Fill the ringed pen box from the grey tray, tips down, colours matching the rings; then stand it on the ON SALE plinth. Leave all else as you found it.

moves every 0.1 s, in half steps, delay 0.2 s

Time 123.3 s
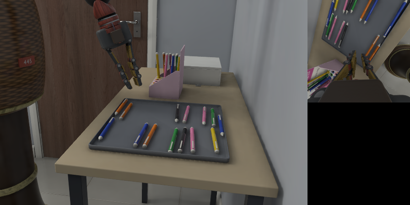C520 R485565468531595495408528472017e450396473

R484516443509542531500
R486518447509538527500
R485520449507532521500
R484516456503522514500
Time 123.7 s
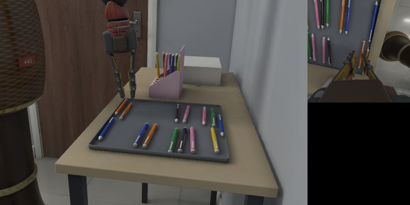C520 R482569457507600498400507503017e453398464

R487510471501512506500
R491504487499506503500
R495500496
hold
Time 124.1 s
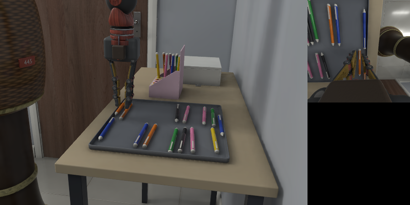C520 R480572450500600500401500515017e454402458

hold
hold
hold
hold
R496498497
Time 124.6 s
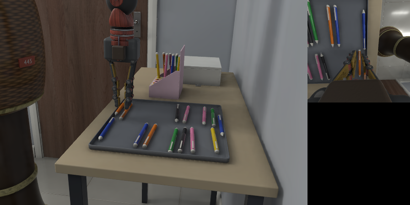C520 R480573450500600499401500515017e454402458

hold
hold
R497498499
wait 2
R498514501502502499500
R497530504502504499500
